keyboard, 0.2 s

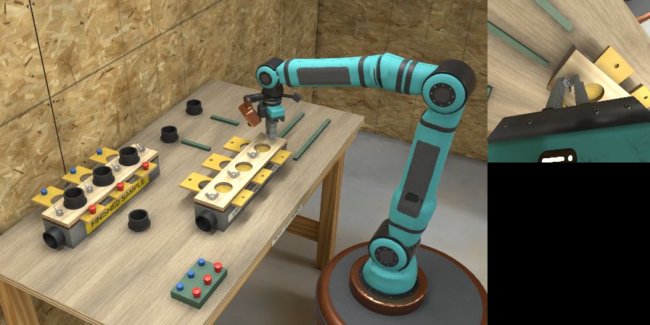R 85 1046 1730, 0 100 -1, 37 0 -93, 19. Base. Camera 1157, 0 56 83, 100 1 0

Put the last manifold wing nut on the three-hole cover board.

> e7 z23
